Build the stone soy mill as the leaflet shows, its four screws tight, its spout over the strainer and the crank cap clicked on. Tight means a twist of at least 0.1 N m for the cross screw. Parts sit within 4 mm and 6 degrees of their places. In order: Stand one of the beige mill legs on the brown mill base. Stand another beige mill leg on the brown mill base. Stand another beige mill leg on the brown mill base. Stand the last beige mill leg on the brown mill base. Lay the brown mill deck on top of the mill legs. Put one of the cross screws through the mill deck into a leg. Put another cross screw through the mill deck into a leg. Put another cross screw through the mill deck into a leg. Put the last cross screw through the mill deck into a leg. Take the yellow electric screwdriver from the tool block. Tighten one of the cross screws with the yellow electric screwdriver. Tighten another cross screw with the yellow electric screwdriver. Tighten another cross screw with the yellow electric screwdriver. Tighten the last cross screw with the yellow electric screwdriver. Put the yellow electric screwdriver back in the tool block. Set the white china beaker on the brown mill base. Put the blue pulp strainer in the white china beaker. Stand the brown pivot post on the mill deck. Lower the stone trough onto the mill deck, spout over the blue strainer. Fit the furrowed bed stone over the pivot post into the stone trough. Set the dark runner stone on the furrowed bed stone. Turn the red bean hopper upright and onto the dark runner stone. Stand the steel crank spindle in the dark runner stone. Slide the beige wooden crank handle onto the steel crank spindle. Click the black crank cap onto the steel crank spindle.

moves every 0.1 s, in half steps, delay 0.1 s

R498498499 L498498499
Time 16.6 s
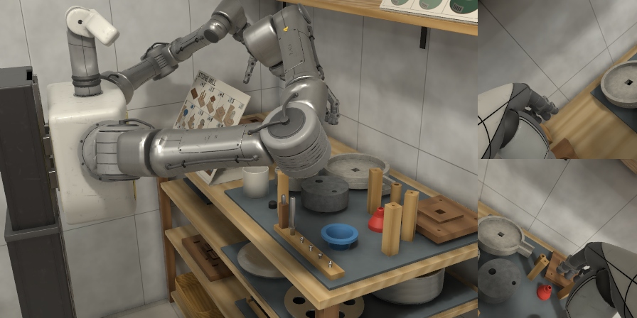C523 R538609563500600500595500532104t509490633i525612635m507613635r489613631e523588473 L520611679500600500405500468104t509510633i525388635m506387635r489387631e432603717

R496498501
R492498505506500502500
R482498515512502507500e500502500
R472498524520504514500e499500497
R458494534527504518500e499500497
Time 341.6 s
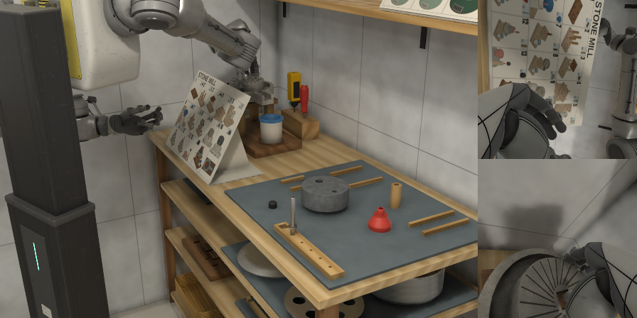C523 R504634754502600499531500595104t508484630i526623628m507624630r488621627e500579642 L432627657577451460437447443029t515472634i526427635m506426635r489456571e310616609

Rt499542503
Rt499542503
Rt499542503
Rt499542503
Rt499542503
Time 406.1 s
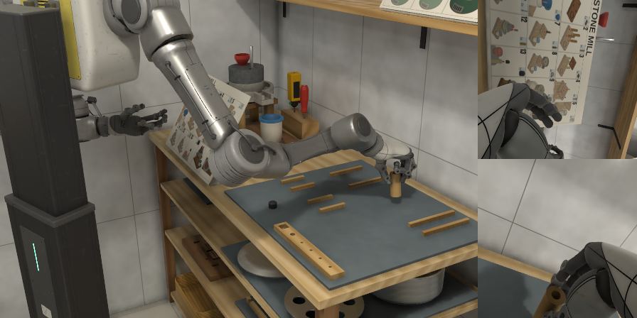C523 R602656594520595522594475522018t515531634i526567636m506564634r489546561e500612521 L433627655577451460437448443073t511494634i526405635m507404636r489456571e306615614

R454422563501472503500t501516495i498490496m500495498
R448430574501472503500t501517495i498489497
R443436578500474500500t501517495
R439442580500476500500t501517495
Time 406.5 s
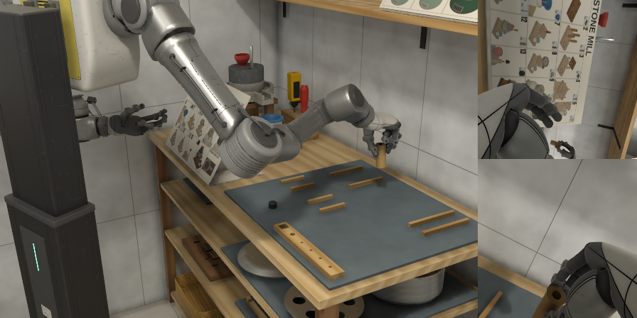C523 R594643606515596525589476538018t515531634i526567635m507564634r489547560e505607518 L433627655577451460437448443073t511494634i526405635m507404636r489456571e306615614

R438448582502478501500t501517495
R437450584502480501500t501517495
R436452583499484502500t501517495
R434454582499486502500t501517495i498489496
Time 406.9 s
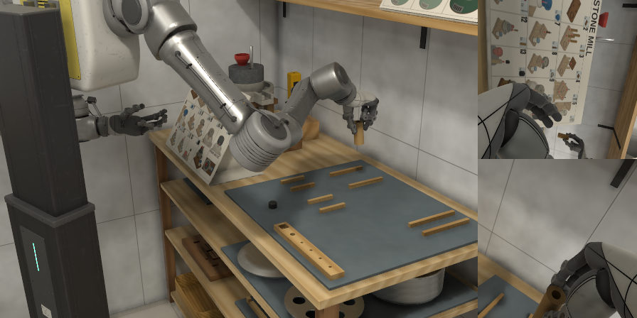C523 R580631625511596527582476552018t515531634i526567636m507564634r489547560e511605523 L433627655577451460437448443073t511494634i526405635m507404636r489456571e306615614

R435456585502488501500t501517495m500496498
R436456583502490501500t501517495e525506556
R436456583500490500500t501517495e527506562
R435458585t501517495e522510573
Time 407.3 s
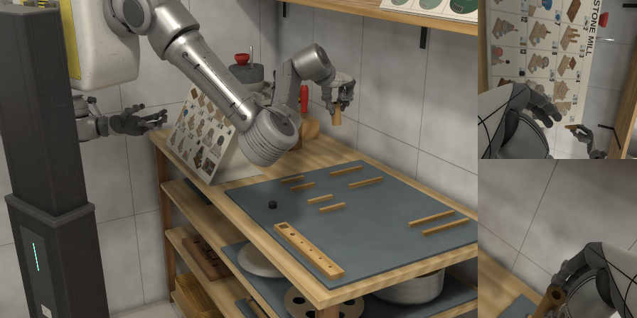C523 R567622642509596528577476559018t515531634i526567635m507564634r489547560e516607535 L433627655577451460437448443073t511494634i526405635m507404636r489456571e306615614

R436458586500496500500t501517496m500496499
R436458586t501517496
R436460586500498500500t501517495
R436460586t501517495
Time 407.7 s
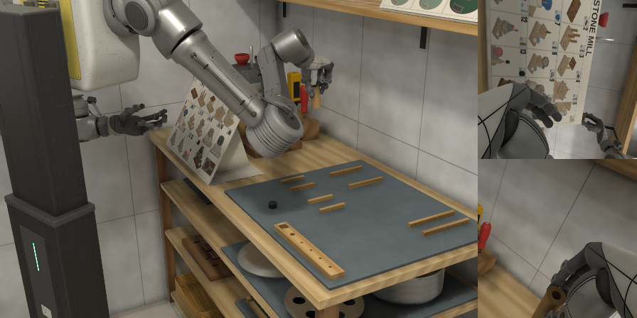C523 R555615658508596528576476560018t515531634i526567635m507564635r489547560e519609549 L433627655577451460437448443073t511494634i526405635m507404636r489456571e306615614

R438458587502500501500t501517494
R440458588502502501500t500517495
R440458588500504500500t500516495e499490613
R440460588500508500500t500516495e495484615
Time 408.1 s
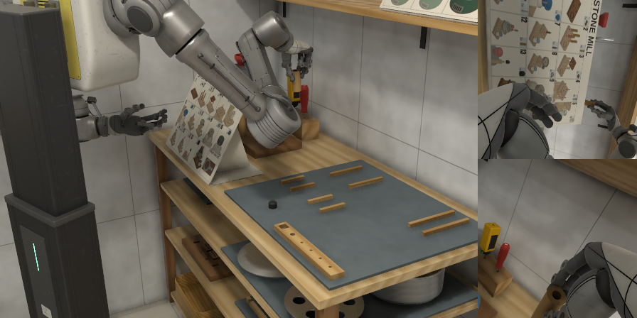C523 R543607677508596529576476560018t515532634i526567635m507564635r489547560e519610571 L433627655577451460437448443073t511494634i526405635m507404636r489456571e306615614

R443458587500508500500t500516495
R444458588500510500500t500517495
R446458589500512500500t500517495
R445458591500514500500t500517495
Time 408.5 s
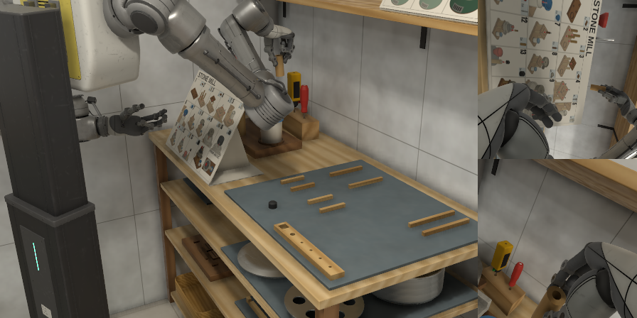C523 R530598698510596527581476554018t515531634i526567635m507564635r489547560e515605602 L433627655577451460437448443073t511494634i526405635m507404636r489456571e306615614

R447456592501514498500t500517495
R451456592501516498500t500517495e463448608
R454456591501520498500t500517495e459440606
R457456593501522498500t500517495e450434605
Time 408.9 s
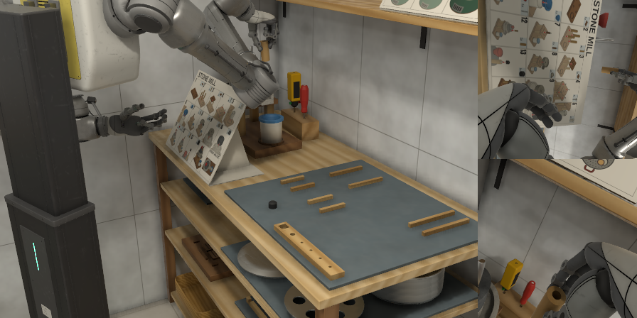C523 R521590715513596526585476546018t515531634i526567635m507564635r489547560e509598619 L433627655577450460437448443073t511494634i526405635m507404636r489456571e306615614

R462458594501524498500t500517495e443430601
R467462592500526500500t500517495e440422595
R473468582502526501500t500517495
R484486560503522499500t500516495
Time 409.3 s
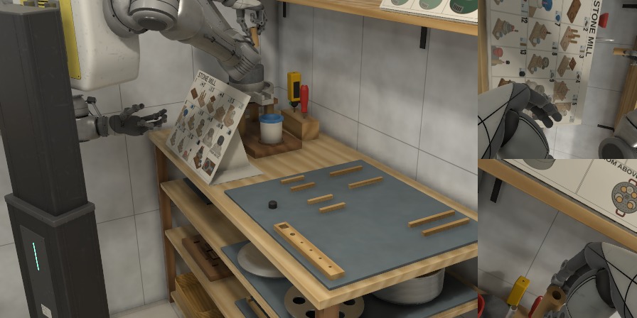C523 R512581738518596522593476528018t515531634i526567635m507564635r489547560e494579645 L433627655577450460437448443073t511494634i526405635m507404636r489456571e306615614

R493504535503514499500t500516495i498488496e473464531
R502508513503506499500t500517495e493484512
R504502500503502499500t500517495e503494502
R503500495t500517495
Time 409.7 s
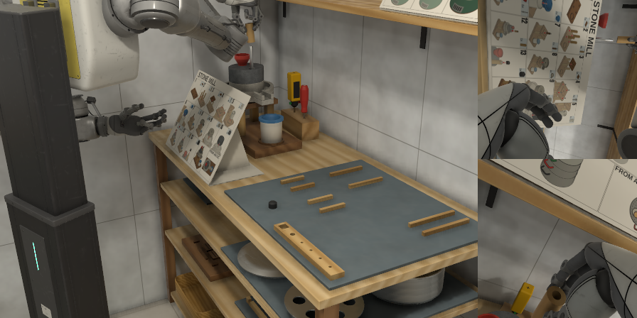C523 R510581745520596521595476520018t515531634i526567635m507564635r489547560e491574649 L432627655577450460437448443073t511494634i526405635m507404636r489456571e306615614

Rt500517495
Rt500517495
R501500494501500505500t500517495
R503504490501500510500t500517495
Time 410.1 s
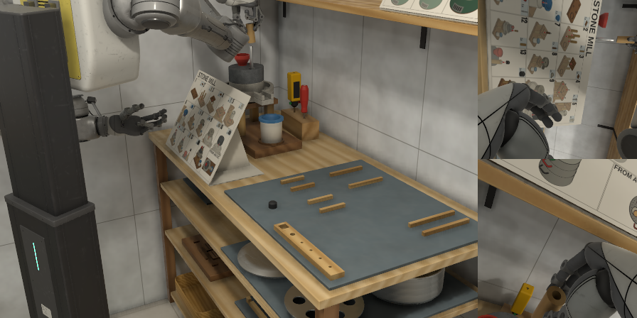C523 R511581745520596522595476519018t515531634i526567635m507564635r489547560e491574649 L432627655577450460437448443073t511494634i526405635m507404636r489456571e306615614

R506508490501500510500t500517495
R504508493500500507500t500517495
R500504496t500517495i497488496m500497499
Rt500517495
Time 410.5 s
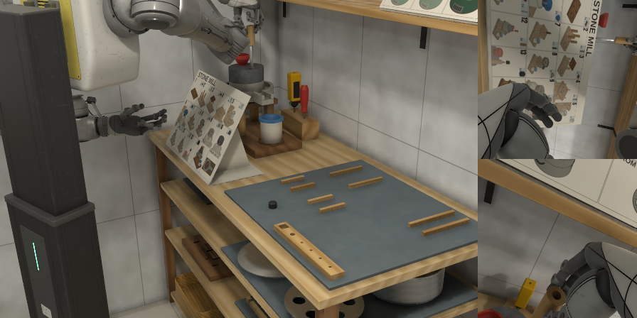C523 R511583744514596522596481519018t515531634i526567635m507564635r489547560e492576648 L433627655577451460437448443073t511494634i526405635m507404636r489456571e306615614

Rt500517495
Rt500516495
Rt500516495
Rt500516495
R501498494t500517495
R502498492t500517495
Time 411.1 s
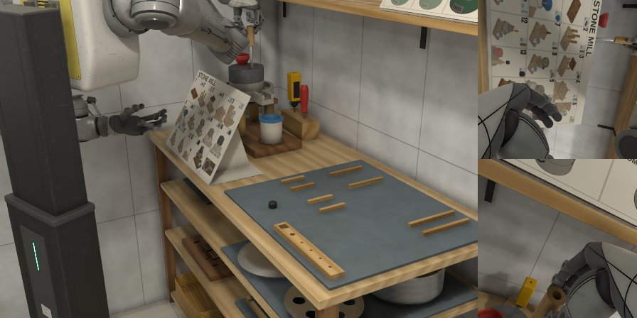C523 R511583744514597522596482519018t515531634i525567635m507564635r489547560e492576648 L433627655577451460437448443073t511494634i526405635m507404636r489456571e306615614

R504498493t500516495
Rt500516495
Rt499516495
Rt499516495
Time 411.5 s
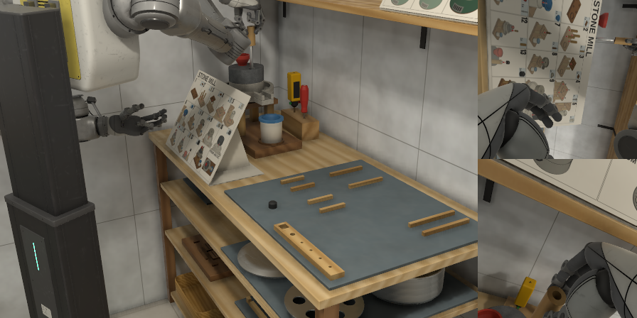C523 R512583744514597522596482519018t515531634i525567635m507564635r489547560e492576647 L432627655577451460437448443073t511494634i526405635m507404636r489456571e306615614

Rt499516495
R498502496t499516496
R498506496t499516496
R498508496t499516496
R499508497t499517495
R500510496t499517495
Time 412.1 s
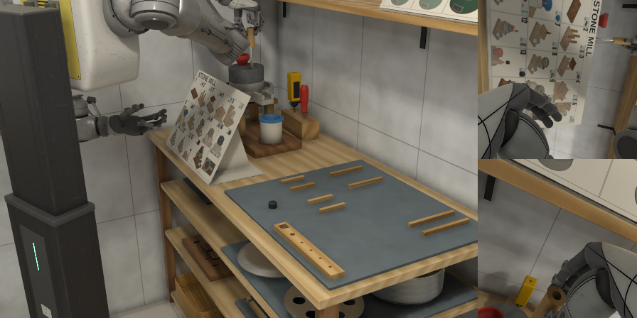C523 R511585744514597522596482519018t515531634i525567635m507564635r489547560e492577647 L432627655577451460437448443073t511494634i526405635m507404636r489456571e306615614

R500510496t499517495
R500508496t499517495
R499508497t499517495
R499508497t499517495
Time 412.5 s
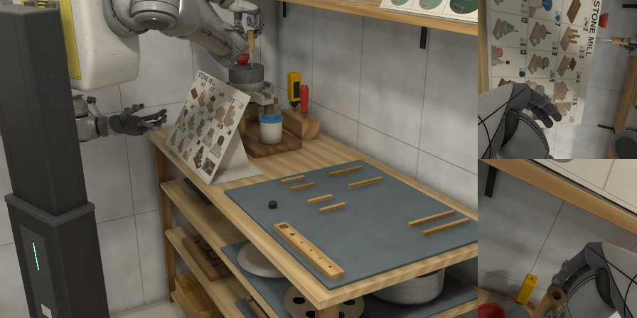C523 R511587743514597522596482519018t515531634i525567635m507564635r489547560e492579647 L433627655577451460437448443073t511494634i526405635m507404636r489456571e306615614

R500508496t499517495
R502508497t499517495
R502510497t499517495
R500510496t499517495
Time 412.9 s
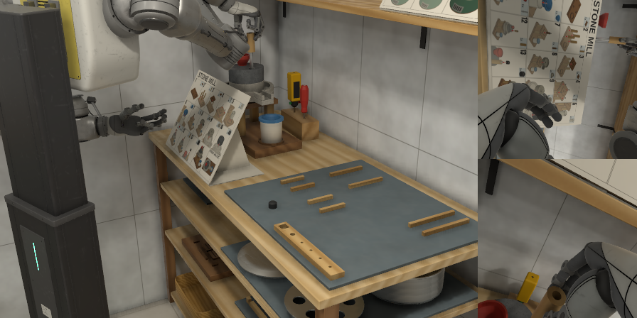C523 R511589744514597522596482519018t515531634i525567635m507564635r489547560e491579646 L432627655577451460437448443073t511494634i526405635m507404636r489456571e306615614

R500510496t499516495
R499508497t499516495
R499508497499500502500t498516495
R499508497t498516495
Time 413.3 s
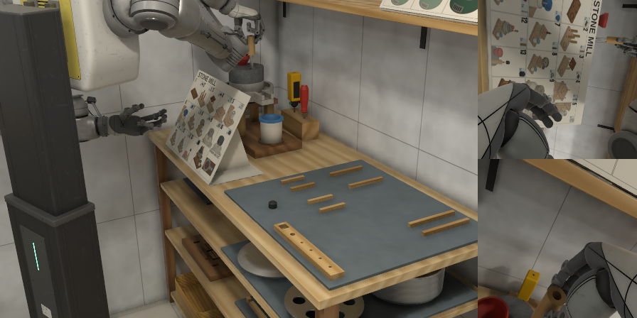C523 R511592744514597522596482519018t515531634i525567635m507564635r489547560e491581646 L432627655577451460437448443073t511494634i526405635m507404636r489456571e306615614

R502510497t498516495
R500510496t498516495
R500508496t498516495
R499508497t498516495
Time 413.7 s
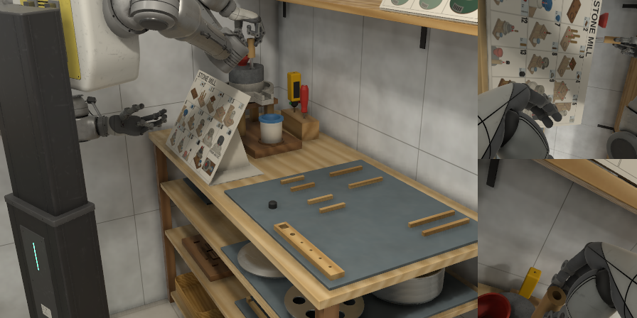C523 R511594744513597521597483519018t515531634i525567635m507564635r489547560e491582645 L432627655577451460437448443073t511494634i526405635m507404636r489456571e306615614

R500510496t498516495
R500510496t498516495
R500508496t498516495
R499508497t498516495
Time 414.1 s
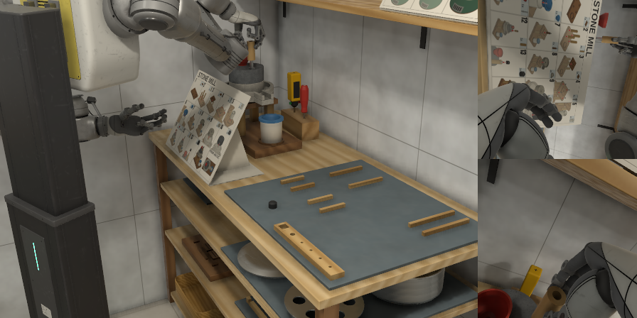C523 R511597743513597521597483519018t515531634i525567635m507564635r489547560e490583645 L432627655577451460437448443073t511494634i526405635m507404636r489456571e306615614

R499508497t498516495
R499508497t498516495
R499508497t498516495
R502510497t498516496
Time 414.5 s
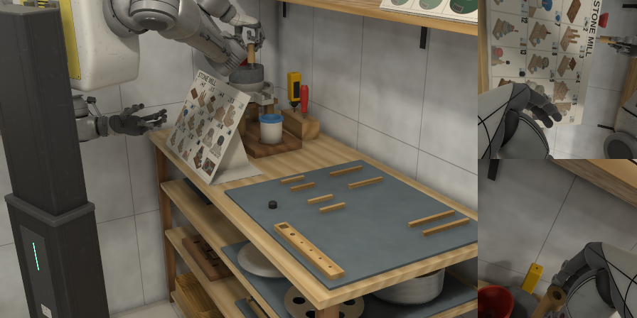C523 R511599744513597521597483519018t515531634i525567635m507564635r489547560e490584644 L432627655577451460437448443073t511494634i526405635m507404636r489456571e306615614

R502510497t498516496
R500510496t498516495
R499508497t498516495
R499508497t497516495
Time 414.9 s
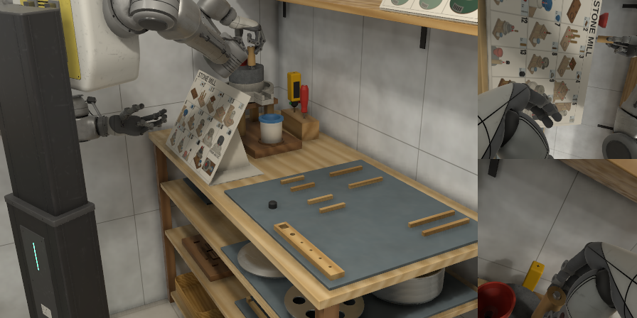C523 R511601744513597521597483519018t515531634i525567635m507564635r489547560e490585644 L432627655577451460437448443073t511494634i526405635m507404636r489456571e306615614

R500508496t497516495
R500510496t497516495
R500508496t497516495
R499504497t497516495
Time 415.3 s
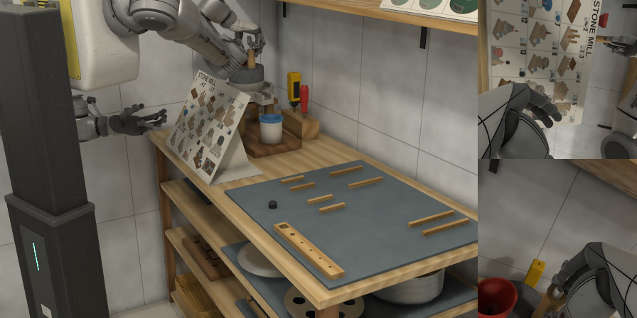C523 R511604744513597521597483519018t515531634i525567635m507564635r489547560e489586643 L432627655577451460437448443073t511494634i526405635m507404636r489456571e306615614

R501498498t497516496
Rt497516496
Rt497516496
R500498496t497516495
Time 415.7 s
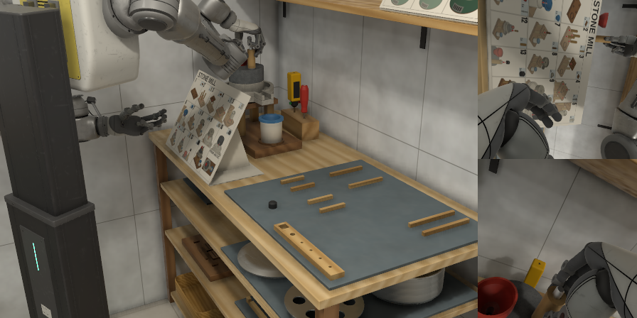C523 R511604744513597521597483519018t515531634i525567635m507564635r489547560e489586643 L432627655577450460437448443073t511494634i526405635m507404636r489456571e306615614

Rt497516495
Rt497516495
Rt498510497i499492497m500498499
R499496497t499502500i500498500m500499500
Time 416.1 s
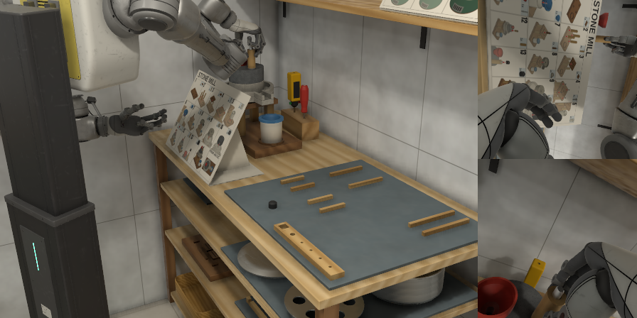C523 R511604744513597521597483519018t515531634i525567635m507564635r489547560e489586643 L432627655577451460437448443073t511494634i526405635m507404636r489456571e306615614

Rt500499500i500501500m500501500e510490503
hold
Ri500501500m500501500e513488501
Rt500499500i500501500m500501500
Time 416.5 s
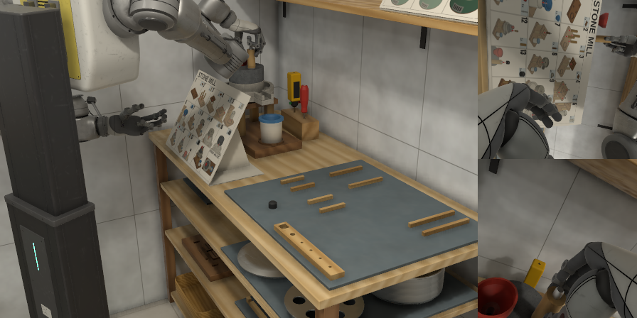C523 R511604744513597521597483519022t515529634i525569636m507565635r489547560e491585643 L433627655577451460437448443073t511494634i526405635m507404636r489456571e306615614

R502496497t499497500i500504500m500504500
Rt499493500i500507500m500511500r500498504
R500488496t499491500i500510500m500513500r500497507
R500466496t499494500i500507500m500510500r500497507
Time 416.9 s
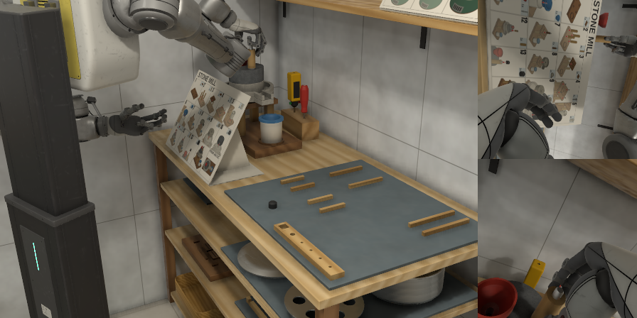C523 R511603744513597521597483519036t514523634i526576636m507575635r489545564e492584643 L432627655577450460437448443073t511494634i526405635m507404636r489456571e306615614

R501450491500498500500t500502500i500500499m500501500r500499506
R508458475500494500500t500501500i500500499m500501500r500500504
R517480450498486499500t500502500i501500500r500500503
R528504424499480497500i500501501
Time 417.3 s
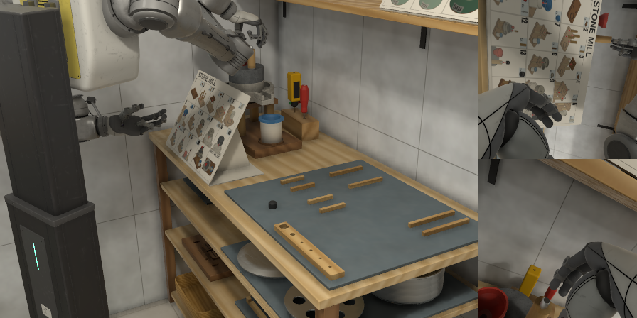C523 R512596741513597522596483522038t514523634i526577635m507578635r489544570e494582643 L432627655577450460437448443073t511494634i526405635m507404636r489456571e306615614

R535520404498474496500e568560410
R538528395497470498500e570560395
R535528391496470500500e564554389
R531528391496470500500e557546385
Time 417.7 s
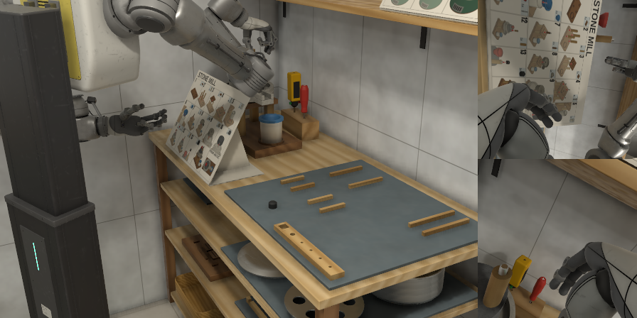C523 R520600719510597523588481543039t514523634i526578636m507579635r489544571e510597619 L433627655577451460437448443073t511494634i526405635m507404636r489456571e306615614

R529526390494470499500
R526524388493470500500
R524524387493472500500
R521524388493472500500
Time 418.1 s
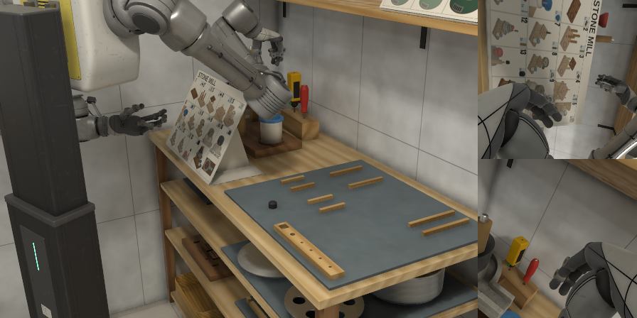C523 R525606696507598521577482561039t514523634i526578636m507579635r489544571e520604594 L433627655577451460437448443073t511494634i526405635m507404636r489456571e306615614

R519526388493472500500e533504371
R513528390493472500500
R511530389491472499500
R509534389490474501500
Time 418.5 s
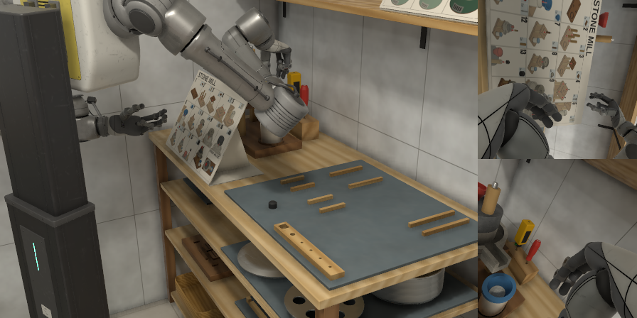C523 R528611673504598517563485576039t514523634i525578636m507579635r489544571e525605566 L433627655577451460437448443073t511494634i526405635m507404636r489456571e306615614

R506538390492474502500
R501542392493476500500
R500544393493476500500
R495548398493476500500
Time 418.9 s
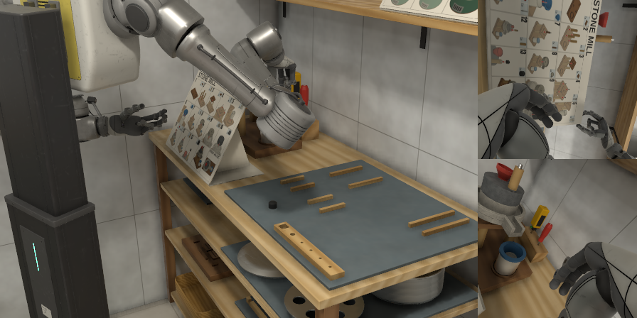C523 R529619653502599513550488586039t514523634i525578636m507579635r489544571e525602545 L433627655577451460437448443073t511494634i526405635m507404636r489456571e306615614

R494552399493476500500
R493556401493478500500
R488558405493480500500e473444399
R485562406494480499500
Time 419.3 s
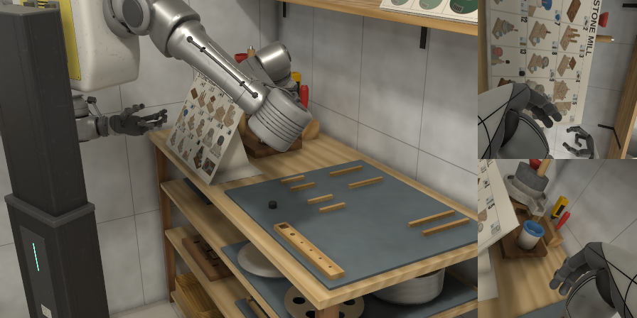C523 R528630632500600508535493593039t514523634i525578636m507579635r489544571e520593519 L433627655577451460437448443073t511494634i526405635m507404636r489456571e306616614

R485566410494480499500
R483570414494482499500
R483574418496484500500
R481580422496484500500
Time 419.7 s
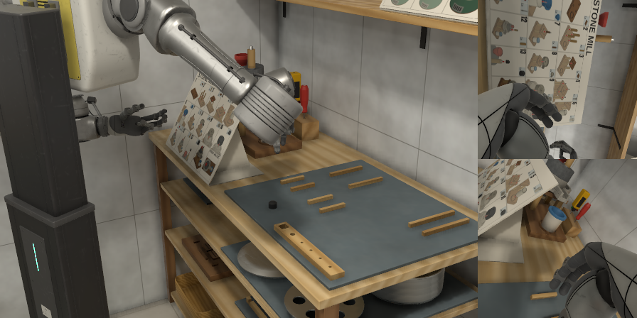C523 R525645613500600504521496598039t514523634i525578636m507579635r489544571e513583502 L433627655577451460437448443073t511494634i526405635m507404636r489456571e306615614

R479582428496484500500
R481582438496486500500
R484576452496490500500
R489562471
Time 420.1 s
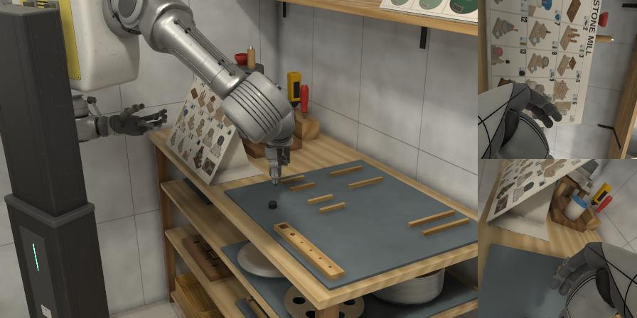C523 R522662598500600501510499599039t514523634i525578636m507579635r489544571e507579494 L433627655577451460437448443073t511494634i526405635m507404636r489456571e306615614

R495544485
R496522495
R497506501500498500500
hold
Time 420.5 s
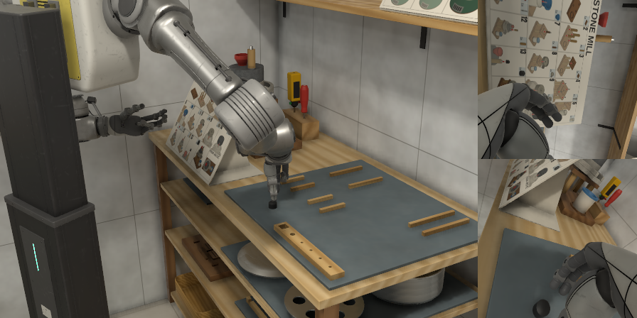C523 R521670595500600500509500600039t514523634i525578636m507579635r489544571e504582493 L433627655577451460437448443073t511494634i526405635m507404636r489456571e306615614

hold
R497498501
hold
R496498502
R495498504
hold
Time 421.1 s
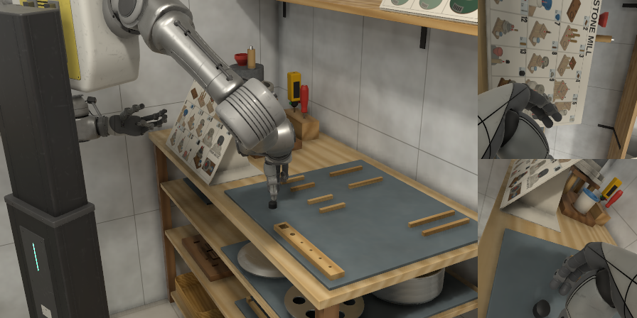C523 R521670595500600500508500600039t514523634i525578636m507579635r489544571e504582494 L433627655577451460437448443073t511494634i526405635m507404636r489456571e306615614

hold
hold
R498516503
R498532503t500502500i500497500m500498500
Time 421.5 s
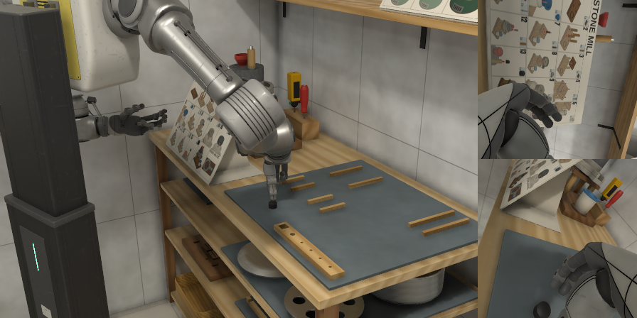C523 R520671596500600500508500600039t514523634i525578636m507579635r489544571e504583494 L433627655577451460437448443073t511494634i526405635m507404636r489456571e306615614

R499536502t501505500i500494500m500495500
R499530502498500499500t501505500i500493500
R497520501t501505500i500493500m500495500
R497508501t501504500i500493500m500495500
